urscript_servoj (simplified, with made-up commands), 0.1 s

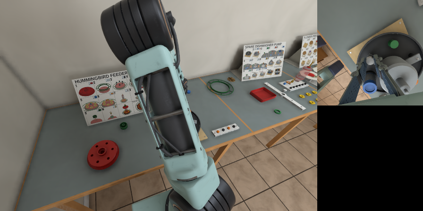R joints -24 32 -46 125 39 38 55, 405 -100 115, 0 0 -100, 97 -25 0, 23. Torso joints 439. Base. Camera -2 110 727, 67 -22 -71, -31 -95 0
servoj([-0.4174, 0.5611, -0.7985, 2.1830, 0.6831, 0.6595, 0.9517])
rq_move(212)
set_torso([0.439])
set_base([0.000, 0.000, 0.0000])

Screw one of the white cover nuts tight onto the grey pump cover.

servoj([-0.5144, 0.6172, -0.9170, 2.1828, 0.7771, 0.7069, 1.3225])
rq_move(255)
set_base([0.000, 0.000, -0.0001])
